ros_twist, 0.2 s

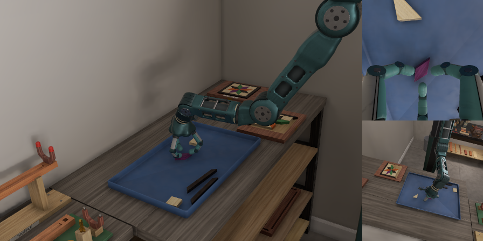R 575 35 25, 0 0 -100, -87 49 0, 38, tips 0 -27 137, 23 13 137, -23 14 137. Base. Camera -191 1090 791, 53 -73 -43, -82 -57 -5

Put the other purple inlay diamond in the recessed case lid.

twist: {linear: {x: 0.003, y: 0.005, z: -0.041}, angular: {x: 0.00, y: 0.00, z: -0.03}}
gripper: {position: 0.038}
thumb: {thumb_x: 0.000, thumb_y: 0.000, thumb_z: 0.000}
index: {index_x: 0.000, index_y: 0.000, index_z: 0.000}
middle: {middle_x: 0.000, middle_y: 0.000, middle_z: 0.000}
cmd_vel: {linear: {x: 0.000, y: 0.000}, angular: {z: 0.00}}
